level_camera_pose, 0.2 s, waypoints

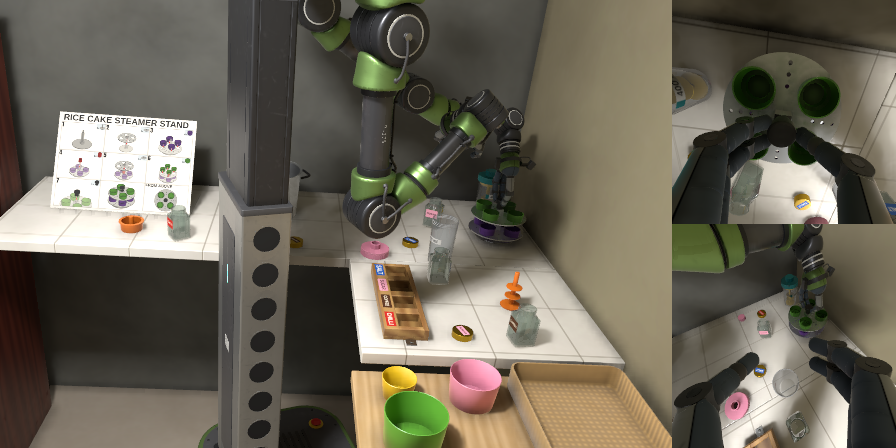R 364 461 1565, 30 64 71, 92 0 -39, 54, tips 0 -36 145, 12 35 147, -12 35 146. L 567 681 1786, 0 100 0, 9 0 -100, 23, tips 0 20 145, 12 -21 147, -12 -20 146. Base. Camera 1708, 3 41 91, 100 -8 0
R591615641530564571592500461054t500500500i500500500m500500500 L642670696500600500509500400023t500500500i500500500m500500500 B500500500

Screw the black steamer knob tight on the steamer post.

L642671696500600500543500410038t500510500i500491500m500491500 B500500499
